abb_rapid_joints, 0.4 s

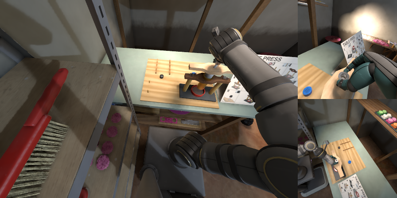R joints -44 -25 -36 113 -61 67 119, 443 -118 1077, 55 2 -84, 8 -100 3, 12, tips 14 21 105, 12 55 106, 6 37 55. Torso joints 436. Base. Camera 6 167 1393, 51 6 -86, 12 -99 0
MoveAbsJ [-44.2,-24.7,-36.0,113.4,-60.8,66.9,119.0], vmax, fine, tool0;
g_MoveTo 12.0;
Set_thumb [13.8,21.1,104.6];
Set_index [12.4,54.7,105.9];
Set_middle [5.6,36.7,54.7];
Set_torso [436.4];
Set_base [0.0,0.0,0.0];

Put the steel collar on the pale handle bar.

MoveAbsJ [-43.4,-24.7,-36.0,116.0,-61.7,65.1,120.9], vmax, fine, tool0;
g_MoveTo 0.0;
Set_thumb [14.3,27.9,103.0];
Set_index [13.1,47.4,103.9];
Set_middle [5.5,36.8,55.0];
Set_base [-0.1,0.1,0.0];
